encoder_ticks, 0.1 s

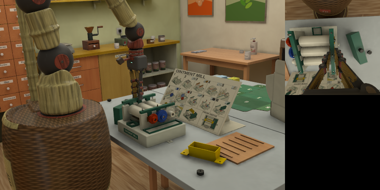R joints -8 -13 42 118 0 33 2, 386 50 868, 0 0 -100, -9 100 0, 13. Torso joints 147. Base. Camera -219 -1152 1254, 44 85 -28, 88 -47 -6
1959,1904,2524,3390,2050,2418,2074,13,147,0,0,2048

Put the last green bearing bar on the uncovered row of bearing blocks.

1959,1907,2529,3390,2051,2410,2074,0,147,0,0,2048
